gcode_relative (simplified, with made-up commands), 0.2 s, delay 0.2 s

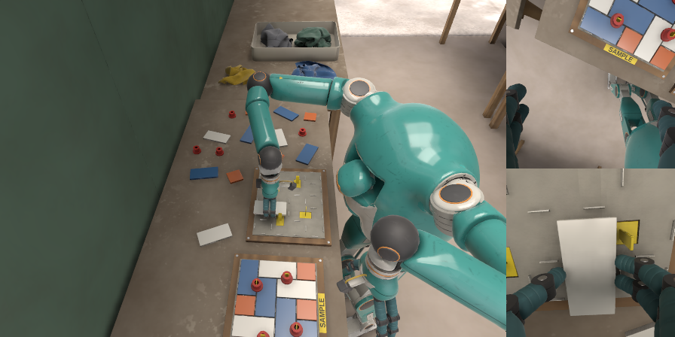R 377 -122 48, 1 0 -100, 39 92 0, 50, tips 0 -35 145, 12 33 146, -12 33 146. L 322 346 284, 0 0 -100, 0 -100 0, 126, tips 0 75 145, 12 -74 147, -12 -74 147. Base. Camera 598 570 995, -16 -67 -72, -96 29 -5

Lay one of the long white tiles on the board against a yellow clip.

T1 G91 G1 X0.0 Y1.6 Z-1.0 A0.1 B0.2 C0.0 S35.4
